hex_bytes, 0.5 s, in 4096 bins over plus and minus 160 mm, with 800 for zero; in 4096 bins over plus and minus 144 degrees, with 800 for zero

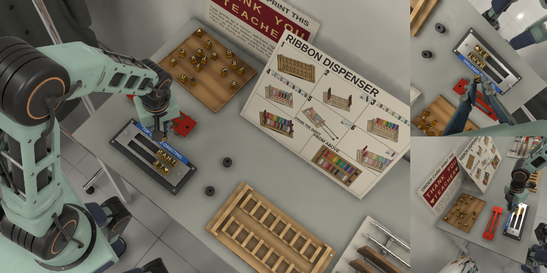R -86 1033 450, 1 100 1, -94 2 -33, 14. Camera 1129, 3 92 39, 100 -3 0

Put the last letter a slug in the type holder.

97CA669557FF801667F09
